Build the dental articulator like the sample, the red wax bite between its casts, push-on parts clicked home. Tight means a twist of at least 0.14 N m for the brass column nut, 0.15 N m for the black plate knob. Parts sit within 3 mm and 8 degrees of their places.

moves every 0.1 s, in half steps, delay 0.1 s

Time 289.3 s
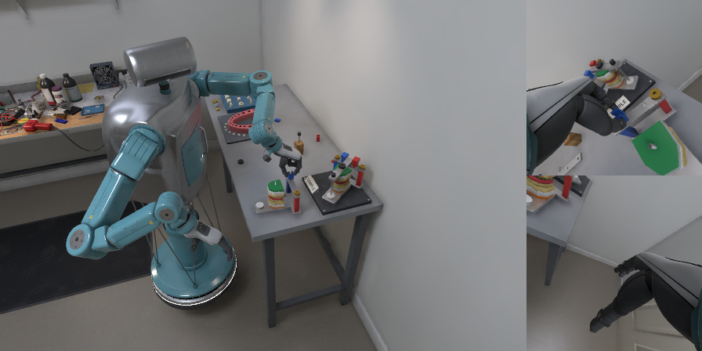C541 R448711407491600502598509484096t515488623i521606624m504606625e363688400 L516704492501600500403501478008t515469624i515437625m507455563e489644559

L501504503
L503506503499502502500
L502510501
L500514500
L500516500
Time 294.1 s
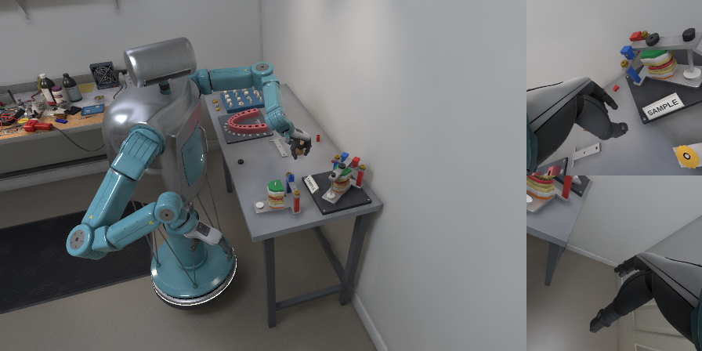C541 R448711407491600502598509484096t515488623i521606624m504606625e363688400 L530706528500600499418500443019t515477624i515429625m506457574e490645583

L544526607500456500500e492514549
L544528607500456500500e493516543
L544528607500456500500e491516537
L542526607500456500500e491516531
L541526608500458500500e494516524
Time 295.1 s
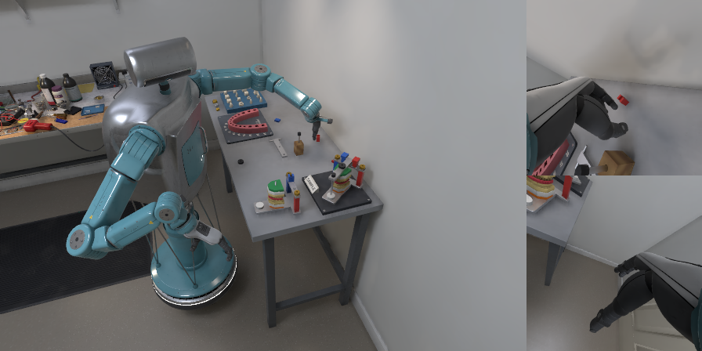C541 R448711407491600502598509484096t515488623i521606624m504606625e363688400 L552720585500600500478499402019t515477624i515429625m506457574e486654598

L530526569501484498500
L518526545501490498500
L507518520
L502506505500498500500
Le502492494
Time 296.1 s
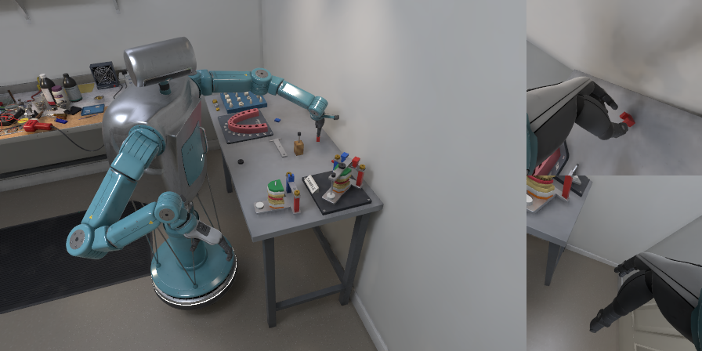C541 R448711407491600502598509484096t515488623i521606624m504606625e363688400 L557726596500600500487500401019t515477624i515429625m506457574e487657595

L500536500t500499500i499501500m500499500
L500528500t501492499i501508499
L500516500t501482496i502517495m500500497
Lt500503501i500498501m500500501
Li499493501
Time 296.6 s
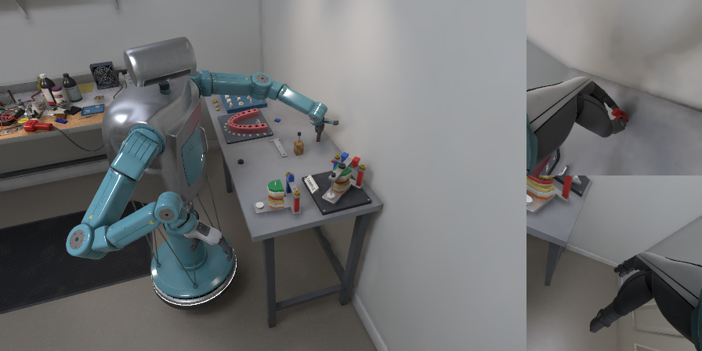C541 R448711407491600502598509484096t515488623i521606624m504606625e363688400 L557732596500600500487500401008t516470623i516436624m506456572e487661592

L500502500500502500500t499508501i498492501m500500502
Li499496500
Lt500501500i500499500
Li500501500
Lt500499500
Lt500495500i500505500
hold
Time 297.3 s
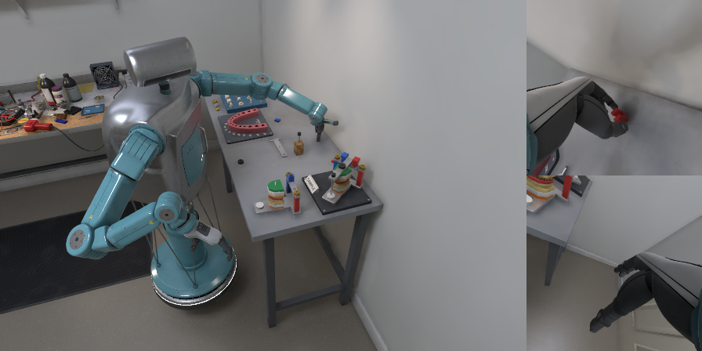C541 R448711407491600502598509484096t515488623i521606624m504606625e363688400 L557732596500600500486500401017t515475624i515431625m506456574e487661593

Lt500496500i500505500
Lt500499500i500502500
Lt501490497i502511497m500500499
Lt500499500i500502500m500500501
Lt500494498i500507498m500500499
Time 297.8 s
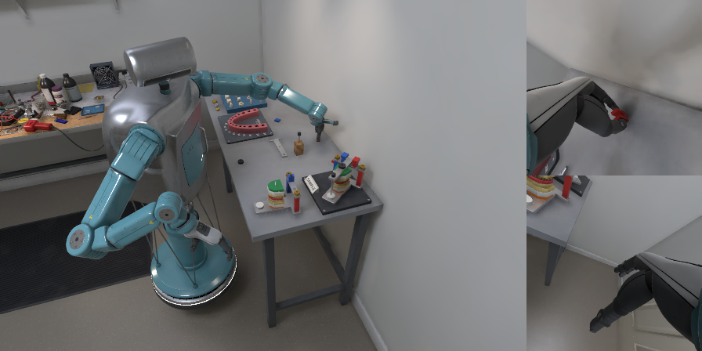C541 R448711407491600502598509484096t515488623i521606624m504606625e363688400 L557732596500600500486500401009t515470624i516437625m506456574e487661593

Lt502481494i503520493m500500497
Lt504469487i506531485
Lt503471488i505529487m500500497
Lt503472489i504527488m500500497
Lt502475491i504524490m500500497
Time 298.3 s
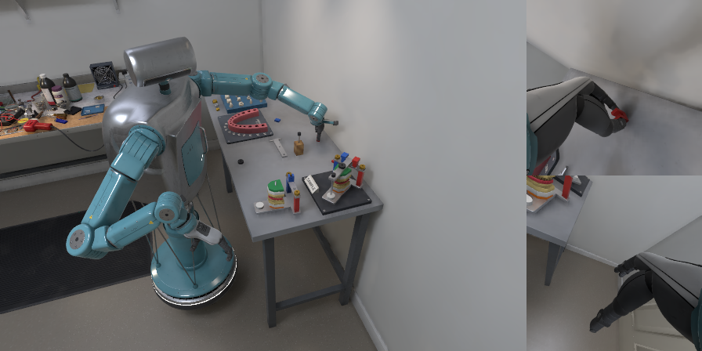C541 R448711407491600502598509484096t515488623i521606624m504606625e363688400 L557732596500600500486500401007t515469623i517438625m506456570e487661593

Lt502479493i502521492m500500497
Lt503482494i499518493m500500497
Lt506485495i498516494m500500497
Lt505488497i502512496m500500497
Lt503491498i501508498m500500497
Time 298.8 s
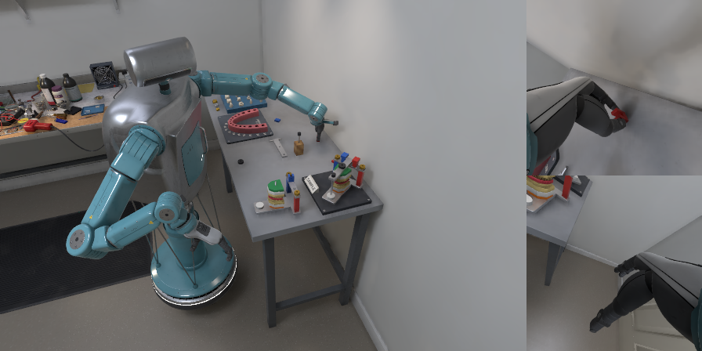C541 R448711407491600502598509484096t515488623i521606624m504606625e363688400 L557732596500600500486500401007t516469624i516438625m506456565e487661593

L500488500t501494499i500506499m500499498
L500468500t500494499i500505499
L500438500500506500500t500495499
L500408500500512500500t500497499i501504499m500500501
L499388493500516500500t499498499i500503499m500500503
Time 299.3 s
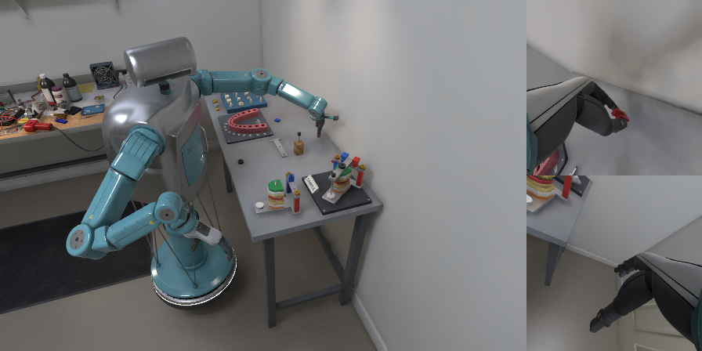C541 R448711407491600502598509484096t515488623i521606624m504606625e363688400 L557720596500600500482500402009t516470624i515437626m506455563e486654598

L494382478500520500500i500502499m500501504e490434535
L483398452500522500500t499499500i500501500m500501504e493440521
L472424421500526500500t500495499i501505499e497456507
L465452396499528502500t501491498i502509497e501472492
L463474387499530502500t501489497i502511496m500499498e510484476
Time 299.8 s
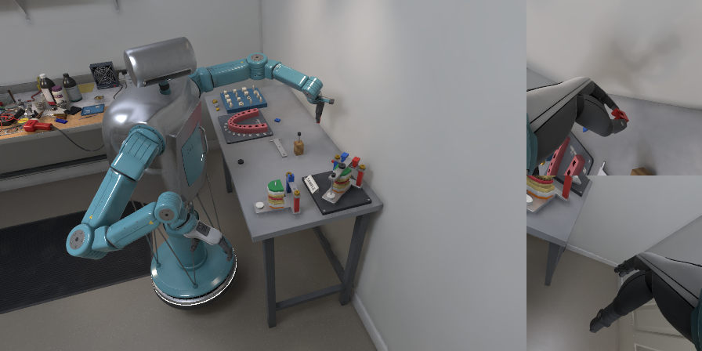C541 R448711407491600502598509484096t515488623i521606624m504606625e363688400 L552697580501600500461500408008t516470624i516438625m506457568e485641603

L463490382500530500500t501491497i501509497m500500497e511492470
L461498382500530500500t501488497i501510497m500500497e515498459
L462500380499532502500t501483495i502515495m500499498e516498452
L462502380499534502500t502481494i503517494m500499498e515498448
L462500380500534500500t502483495e513496443
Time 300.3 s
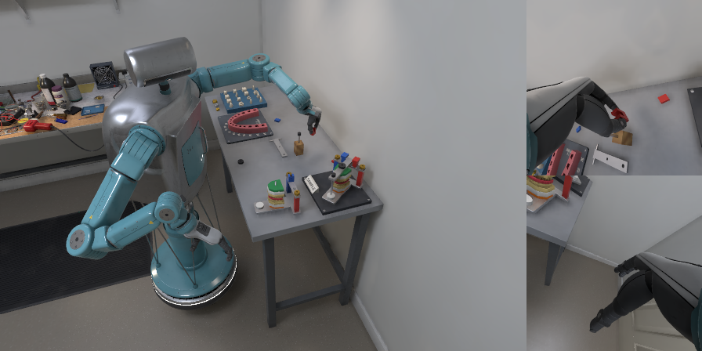C541 R448711407491600502598509484096t515488623i521606624m504606625e363688400 L542695549500600500436500423008t516469624i516438625m507455564e488640592

L461500382500532500500t501484495i502516495e511496437
L459500381498532499500t501485495i501515495e510496430
L461502382497532501500t501486496i502514496
L461500382499530502500t501487496i502513496
L461500382500530500500t501489497i502512496
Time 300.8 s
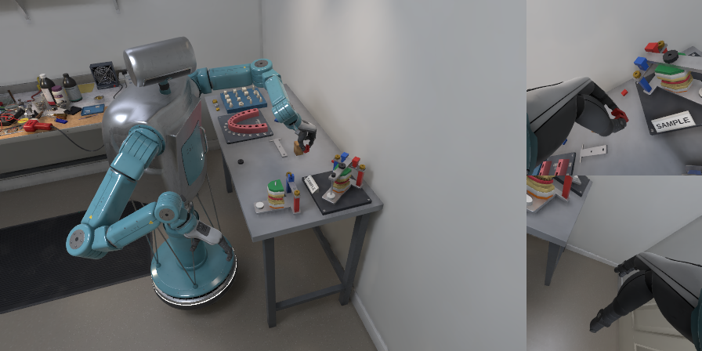C541 R448711407491600501598509484096t515488623i521606624m504606625e363688400 L531695517500600500417500445008t516469624i516438625m507455563e490640573

L462500380498528499500t501491498i502510497e494500415
L462500380498526499500t500492498i501509497e488498410
L464506385500522500500i501508498e482508408
L463518391500520500500t501492498i501507498e478532413
L471532414498516499500e480540433
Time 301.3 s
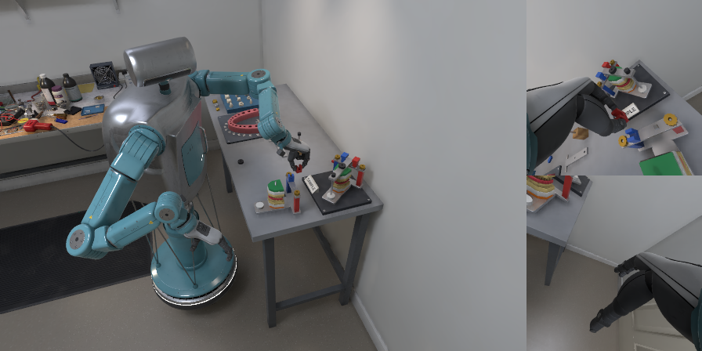C541 R448711406491600502598509484096t515488623i521606624m504606625e363688400 L521697486500600500407500465008t515470624i515438625m507455563e487643550

L483540447498512499500t501493498i501507498e487538460
L492536477e494532484
L498518495
L500504500
Lt501492498i501508498
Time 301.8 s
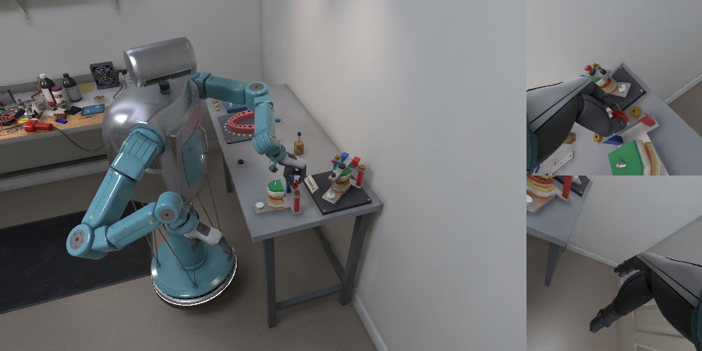C541 R448711407491600502598509484096t515488623i521606624m504606625e363688400 L519704479500600499405500470009t516470624i516438625m507455563e485649544

hold
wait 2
L501500503
Lt500493498i501507498
hold
Lt500494499
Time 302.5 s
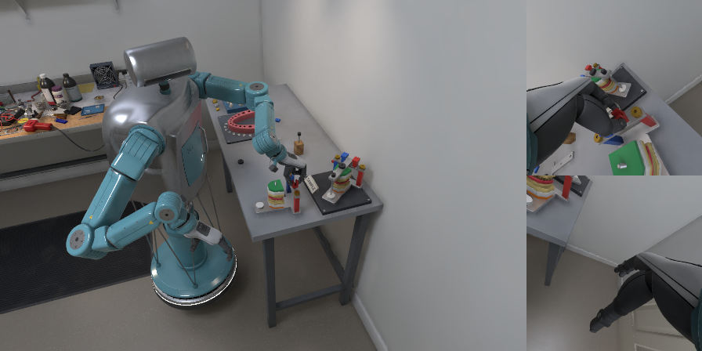C541 R448711407491600502598509484096t515488623i521606624m504606625e363688400 L519704479500600499405500469009t515470624i515437625m507455563e485649545

Lt500493499
L500500500500502500500t501492498
L499500502500510500500
L499502502502516501500t501494498i501506498
L499504502502512501500t500495499i501505499m500500501
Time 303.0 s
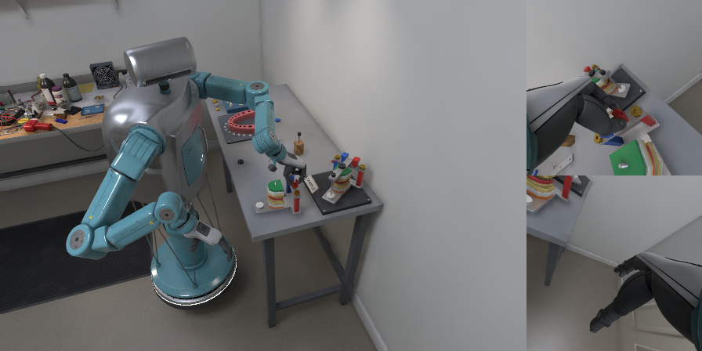C541 R448711407491600502598509484096t515488623i521606624m504606625e363688400 L519704479500600500403500475009t515470624i515437625m507455563e486649546

L499506502t500494498i501507498
L500510500t500490497i501510497
L500514500e499516502
L500516500t501489498i502511497m500500499e499522502
L502514501t501488497i502512496e499522502
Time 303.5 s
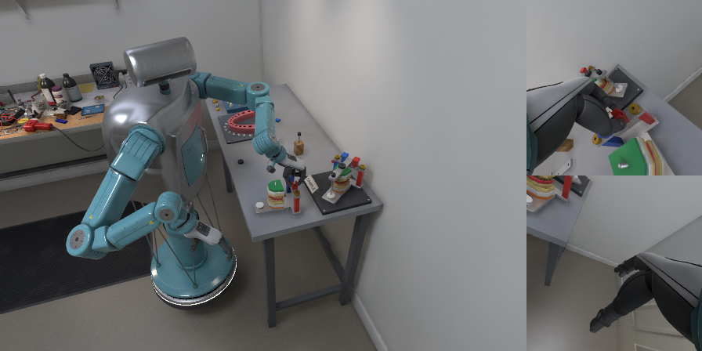C541 R448711407491600502598509484096t515488623i521606624m504606625e363688400 L519707480500600500403500477008t515470624i515438625m507455564e486652547

L500508500
Lt501489497i501511497
Lt501490497i501510497
hold
Lt502487496i502512496
Lt503476492i504523491m500500501
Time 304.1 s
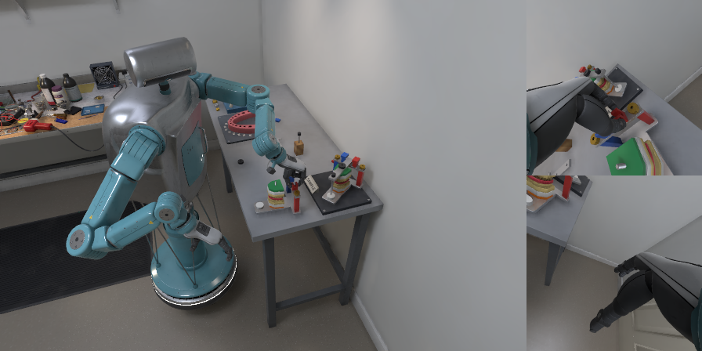C541 R448711407491600502598509484096t515488623i521606624m504606625e363688400 L519707480500600500403500477007t515469624i515438625m507456563e486653547

Lt505464484i507534483
Lt505463482i507535481
Lm500499500
L500508500t505466484i507534483
L500512500t504468485i506532484m500500499
L498518499t504471487i506530486
L497524501t503474489i505527488
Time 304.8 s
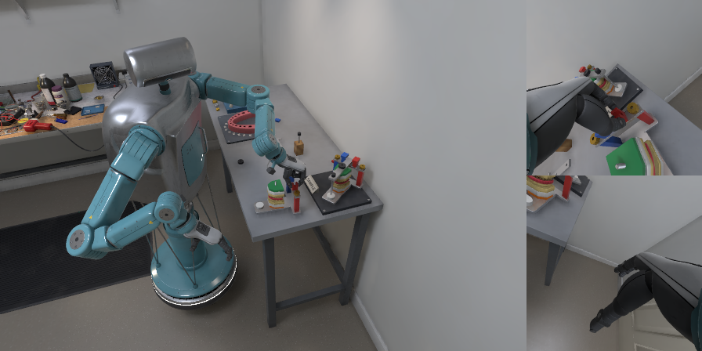C541 R448710407491600502598509484096t515488623i521606624m504606625e363688400 L519707480501600500403500477007t515468624i515438625m507455563e486654547

L497528501t503476491i505525490
L497532501
hold
hold
L498522499t503473489i505527488
L500514500t504471488i506530486
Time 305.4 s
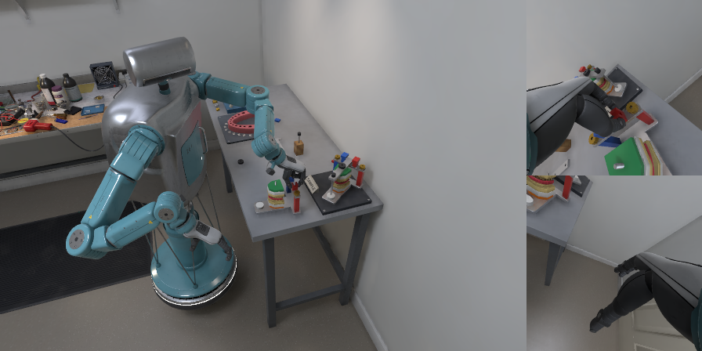C541 R448711407492600502598509484096t515488623i521606624m504606625e363688400 L519708480501600499403501477007t515468623i515438625m507455563e486654547

L500508500t504469487i506531485
L500506500
L500506500
Lt504470487i506530486
L500506500t503471488i505529487
Lt503472489i505528488
Lt503479493i504521492
L500504500t501493498i501507498
